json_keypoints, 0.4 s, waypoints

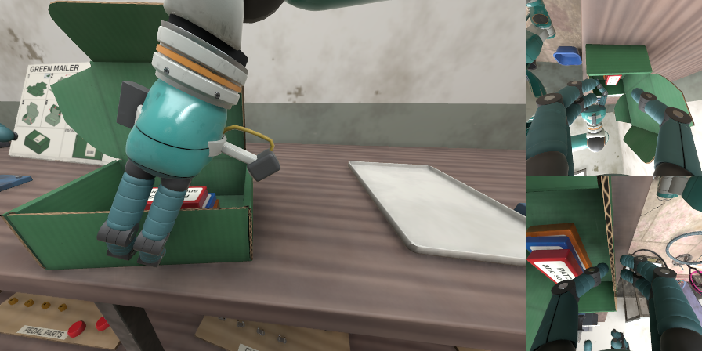R 339 114 50, -3 43 -90, -100 -6 0, 16, tips 0 -17 146, 12 16 147, -12 16 147. L 369 304 136, 24 -71 -66, 97 18 16, 50, tips 0 34 146, 12 -33 147, -12 -33 147. Base. Head 0 25. Camera 198 0 181, 91 0 -42, 0 -100 0
{"right": {"points": [342.5, 61.4, 158.0, 356.8, 114.6, 49.9, 321.1, 112.5, 50.0], "thumb": [0.0, -16.9, 145.8], "index": [11.5, 16.1, 147.0], "middle": [-11.5, 16.0, 147.1]}, "left": {"points": [340.6, 389.5, 215.8, 403.0, 310.4, 141.9, 335.4, 297.8, 131.0], "thumb": [0.0, 33.7, 145.6], "index": [11.5, -33.1, 146.9], "middle": [-11.5, -33.0, 146.6]}, "base": [0.0, 0.0, 0.000], "head": [0.001, 0.438]}

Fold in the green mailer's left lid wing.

{"right": {"points": [342.6, 61.7, 157.8, 348.9, 114.5, 49.8, 328.9, 113.3, 49.9], "thumb": [0.0, -7.3, 145.8], "index": [11.5, 6.7, 147.1], "middle": [-11.5, 6.6, 147.2]}, "left": {"points": [376.5, 438.2, 204.4, 450.7, 358.4, 143.1, 385.1, 337.6, 130.7], "thumb": [0.0, 34.0, 145.6], "index": [11.5, -33.2, 147.1], "middle": [-11.5, -32.6, 147.3]}, "base": [-0.1, 0.1, 0.000]}
